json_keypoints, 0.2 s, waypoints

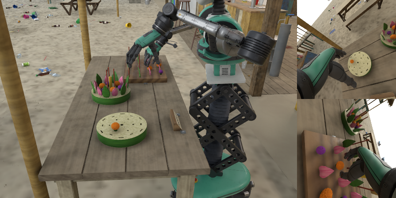R 427 -243 55, 29 -19 -94, 53 85 -1, 48, tips 15 16 124, 24 78 126, 7 79 125, -10 41 66, -22 39 59. L 349 400 281, -1 0 -100, -94 -34 0, 96, tips 15 12 123, 21 -106 124, 4 -106 125, -13 -107 122, -28 -104 102. Base. Camera 169 1365 612, 15 -88 -45, -99 -17 0
{"right": {"points": [392.1, -220.7, 168.2, 408.9, -271.8, 55.7, 444.5, -214.2, 55.3], "thumb": [15.2, 15.8, 124.4], "index": [23.8, 78.3, 125.8], "middle": [6.5, 78.6, 125.1], "ring": [-9.7, 40.7, 65.9], "little": [-21.6, 39.3, 59.4]}, "left": {"points": [349.9, 400.0, 401.0, 294.8, 380.5, 281.2, 403.7, 420.5, 280.7], "thumb": [15.1, 12.0, 123.1], "index": [21.1, -105.7, 124.2], "middle": [4.0, -106.2, 125.3], "ring": [-12.5, -106.9, 121.5], "little": [-28.1, -104.4, 102.2]}, "base": [0.0, 0.0, 0.000]}

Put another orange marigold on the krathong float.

{"right": {"points": [393.7, -222.0, 159.5, 410.4, -273.2, 47.0, 446.1, -215.5, 46.5], "thumb": [15.4, 15.6, 124.4], "index": [23.8, 78.5, 125.8], "ring": [-9.7, 40.7, 66.1], "little": [-21.5, 39.3, 59.4]}, "left": {"points": [350.0, 399.9, 400.9, 295.0, 380.4, 281.1, 403.8, 420.4, 280.7]}}
